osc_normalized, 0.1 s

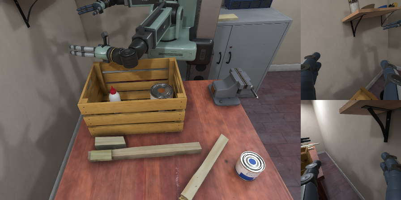R 580 49 293, 41 91 -7, 91 -41 -5, 126, tips 0 -75 146, 12 74 147, -12 74 147. L 369 515 288, 90 -42 -7, -42 -86 -29, 126, tips 0 75 145, 12 -74 147, -12 -74 147. Camera -39 1195 649, 14 -71 -69, -99 -16 -4

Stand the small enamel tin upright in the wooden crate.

[0.000, -0.001, 0.003, 0.000, 0.000, 0.000, -1.00, 0.000, 0.000, 0.000, 0.000, 0.000, 0.000, 0.000, 0.000, 0.000, 0.001, 0.012, 0.001, -0.001, -0.001, 0.014, -0.98, 0.000, -0.040, 0.000, 0.000, 0.040, 0.000, 0.000, 0.040, 0.000]
